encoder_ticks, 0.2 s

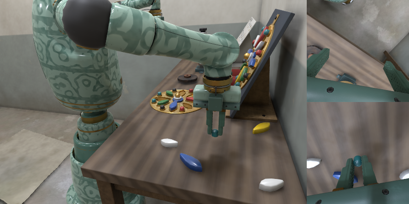R joints 101 74 -110 101 -118 85 -65, 447 -440 71, 0 -1 -100, 93 -38 0, 16. L joints 113 85 -93 132 137 -118 88, 352 359 221, 1 0 -100, 0 100 0, 110. Torso joints 283. Base. Camera 281 -929 388, 1 91 -41, 100 -5 -8
3193,2894,795,3193,703,3012,1303,16,3331,3014,986,3551,3605,700,3045,110,283,0,0,2048

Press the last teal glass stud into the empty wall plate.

3177,2821,815,3239,683,3022,1420,8,3331,3014,987,3551,3605,701,3044,110,283,0,0,2048
